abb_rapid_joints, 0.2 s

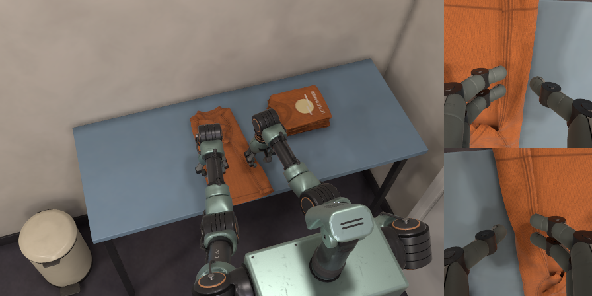R joints 46 -16 52 -10 -98 -80, 625 -84 87, 0 2 -100, 0 100 2, 26, tips 0 -22 146, 12 21 147, -12 21 147. L joints 46 -15 52 -9 -98 -81, 626 92 86, 0 -2 -100, 0 100 -2, 26, tips 0 22 146, 12 -21 147, -12 -21 147. Torso joints 746. Base. Camera -246 329 1616, 52 -16 -84, -29 -96 1
T_ROB_R: MoveAbsJ [46.0,-16.1,51.6,-10.4,-98.3,-79.8], vmax, fine, tool0;
T_ROB_R: g_MoveTo 26.1;
T_ROB_R: Set_thumb [0.0,-21.9,145.7];
T_ROB_R: Set_index [11.5,21.4,146.7];
T_ROB_R: Set_middle [-11.5,21.3,146.7];
T_ROB_L: MoveAbsJ [45.8,-15.1,52.1,-9.4,-98.5,-80.5], vmax, fine, tool0;
T_ROB_L: g_MoveTo 25.9;
T_ROB_L: Set_thumb [0.0,22.1,145.7];
T_ROB_L: Set_index [11.5,-20.7,146.6];
T_ROB_L: Set_middle [-11.5,-21.2,146.6];
Set_torso [746.4];
Set_base [0.0,0.0,0.0];

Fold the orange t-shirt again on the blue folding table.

T_ROB_R: MoveAbsJ [46.7,-16.0,50.4,-10.2,-97.8,-79.6], vmax, fine, tool0;
T_ROB_R: g_MoveTo 25.8;
T_ROB_R: Set_thumb [0.0,-21.6,145.7];
T_ROB_R: Set_index [11.5,21.5,146.7];
T_ROB_R: Set_middle [-11.5,21.4,146.7];
T_ROB_L: MoveAbsJ [46.4,-15.0,51.0,-9.1,-98.0,-80.4], vmax, fine, tool0;
T_ROB_L: Set_thumb [0.0,21.6,145.6];
T_ROB_L: Set_index [11.5,-20.9,146.5];
T_ROB_L: Set_middle [-11.5,-21.6,146.6];
Set_base [-31.5,-5.2,0.4];
